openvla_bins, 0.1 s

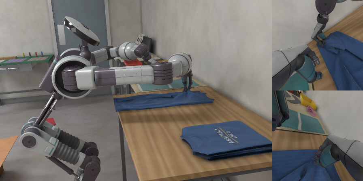R 367 -15 1936, 3 97 26, 47 -24 85, 0, tips 20 48 154, 30 64 155, 4 59 153. L 165 -81 1977, 5 96 27, -99 8 -10, 31, tips 21 -33 153, 30 -83 154, 6 -84 154. Base. Camera 608, -5 -96 -28

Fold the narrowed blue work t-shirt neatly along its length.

128 129 129 128 128 128 0 128 128 128 128 128 128 128 128 128 128 128 128 128 128 128 66 128 128 128 128 128 128 128 128 128 128 128 128
